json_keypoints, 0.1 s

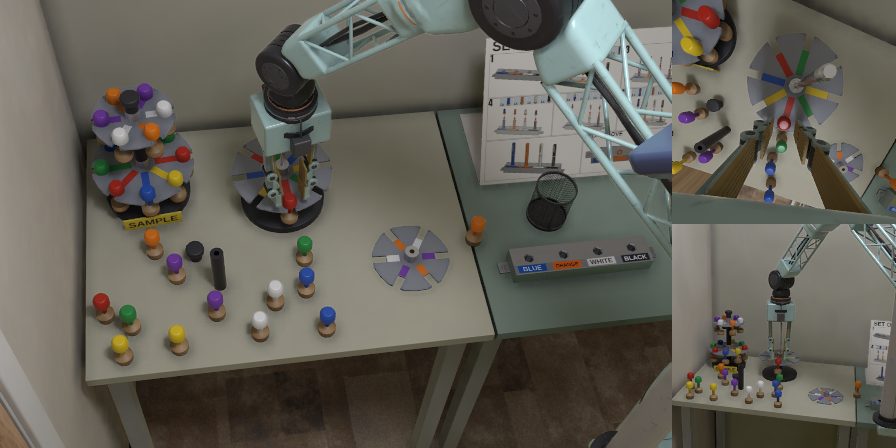R 589 630 921, 0 0 -100, 22 -98 0, 41. Camera -424 761 2296, 55 -12 -82, -15 -99 5
{"arm": {"points": [589.7, 630.1, 1041.1, 582.7, 660.1, 921.1, 596.2, 600.2, 921.1]}}

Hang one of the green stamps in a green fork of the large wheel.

{"arm": {"points": [574.1, 625.9, 1038.9, 563.6, 654.8, 918.9, 584.2, 597.0, 918.9]}}
